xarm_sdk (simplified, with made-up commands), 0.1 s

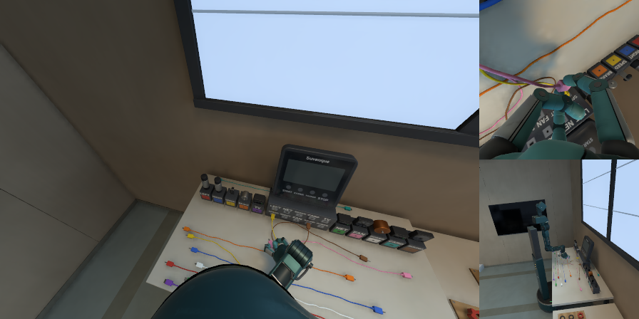R 311 -190 69, 61 16 -77, 74 21 63, 25, tips 0 29 107, 14 8 151, -14 8 149. Base. Head -8 45. Camera 110 -12 848, 70 -10 -71, -14 -99 0
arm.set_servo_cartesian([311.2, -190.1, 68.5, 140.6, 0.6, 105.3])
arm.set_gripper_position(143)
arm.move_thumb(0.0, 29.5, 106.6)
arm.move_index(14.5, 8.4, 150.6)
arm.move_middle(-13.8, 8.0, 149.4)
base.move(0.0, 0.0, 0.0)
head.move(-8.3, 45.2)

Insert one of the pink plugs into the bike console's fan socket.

arm.set_servo_cartesian([312.3, -226.9, 66.5, 140.6, 0.6, 96.3])
arm.set_gripper_position(60)
arm.move_thumb(0.0, 29.4, 106.0)
arm.move_index(-6.1, -3.4, 137.5)
arm.move_middle(6.0, -3.7, 136.7)
base.move(0.1, 0.0, 0.0)
